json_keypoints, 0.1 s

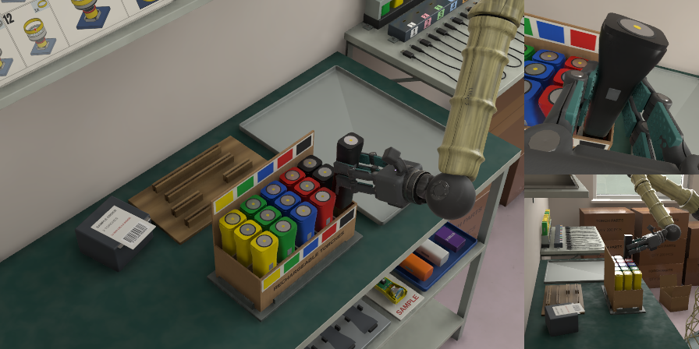R 735 -178 1020, 83 -45 -32, -49 -87 -7, 39. Base. Camera 601 983 2108, 19 -70 -69, -97 -26 -1
{"arm": {"points": [635.1, -124.7, 1059.1, 749.8, -152.6, 1022.3, 720.8, -204.0, 1018.4]}, "base": [0.0, 0.0, 0.000]}

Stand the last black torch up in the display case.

{"arm": {"points": [638.7, -127.3, 1054.9, 752.1, -157.8, 1018.4, 726.0, -204.1, 1014.9]}, "base": [0.1, 0.0, 0.000]}
